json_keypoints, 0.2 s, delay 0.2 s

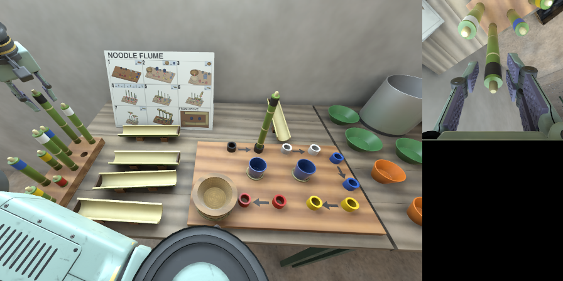R 732 430 223, 16 16 -97, -70 71 0, 41. Base. Head -8 48. Camera 234 -11 519, 66 -9 -74, -14 -99 0
{"arm": {"points": [713.1, 411.2, 340.3, 753.6, 408.7, 223.4, 710.8, 452.0, 223.5]}, "base": [0.0, 0.0, 0.000], "head": [-0.140, 0.839]}

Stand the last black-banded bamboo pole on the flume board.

{"arm": {"points": [712.1, 411.1, 340.3, 739.5, 422.8, 223.6, 724.8, 437.7, 223.5]}, "base": [-0.1, 0.1, 0.000]}
